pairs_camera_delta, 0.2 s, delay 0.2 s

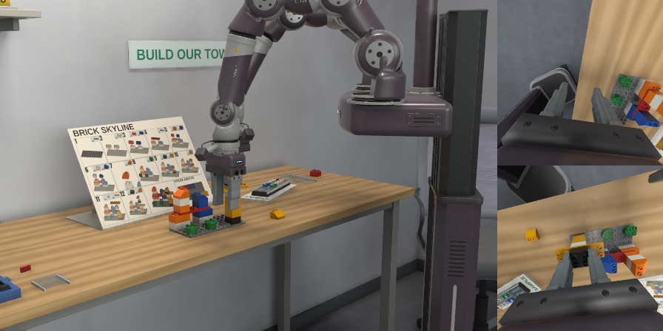R -45 35 1642, 1 98 19, -73 14 -67, 30. L -56 90 1463, 0 98 18, -68 -14 72, 47. Base. Camera 1261, -1 -98 -19

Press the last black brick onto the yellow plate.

R: position x=+1 y=+10 z=+2 rotation rx=+0.0 ry=+0.0 rz=-0.1 grip=-30 | L: position x=+0 y=+0 z=+0 rotation rx=-0.1 ry=+0.0 rz=+0.0 | base forward=+0 left=+0 turn_left=+0.0
